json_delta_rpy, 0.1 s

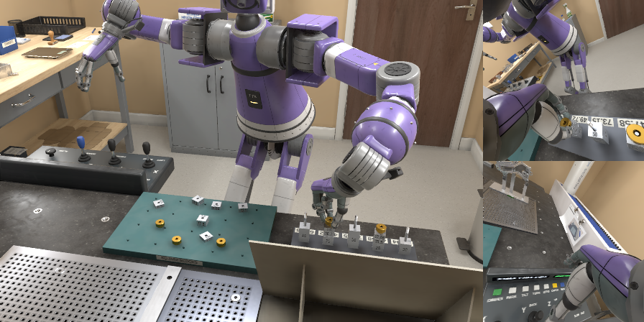R 350 -332 273, 0 0 -100, 95 -30 0, 96, tips 15 -12 123, 21 106 124, 4 106 125, -13 107 122. L 423 403 92, 0 0 -100, 59 81 0, 14, tips 16 -31 124, 24 -60 126, 6 -60 125, -10 -43 56. Camera 1225 640 695, -76 -44 -48, -50 87 -1

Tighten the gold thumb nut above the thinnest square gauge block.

{"right": {"position": {"x": 0.1, "y": 0.1, "z": 0.0}}, "left": {"position": {"x": 0.2, "y": -0.6, "z": 0.1}, "rotation": {"roll": 0.1, "pitch": 0.1, "yaw": -11.3}, "grip": 0.00}}
